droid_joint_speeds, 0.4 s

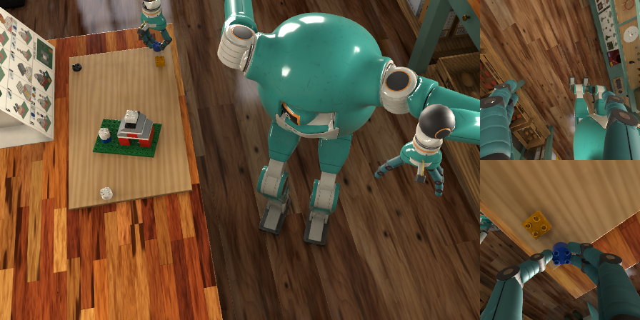R joints -51 19 87 122 87 -103 51, -76 -578 848, -1 -4 -100, -15 -99 4, 22, tips 0 -19 145, 12 19 146, -12 21 146. L joints 105 95 -33 121 -58 115 -27, 371 296 1032, 1 0 -100, 0 -100 0, 126, tips 0 75 145, 12 -74 147, -12 -74 147. Torso joints 349. Base. Camera 1152 112 2158, -53 -17 -83, -29 96 -1

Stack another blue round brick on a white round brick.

[-0.08, 0.22, 0.16, 0.02, 0.22, -0.09, 0.20, 0.94, 0.000, 0.000, 0.000, 0.000, 0.000, 0.000, 0.000, 0.000, 0.000, 0.01, -0.01, 0.00, 0.00, 0.00, 0.01, 0.00, 0.00, 0.000, 0.000, 0.000, 0.000, 0.000, 0.000, 0.000, 0.000, 0.000, -0.001, 0.000, 0.000, 0.000]
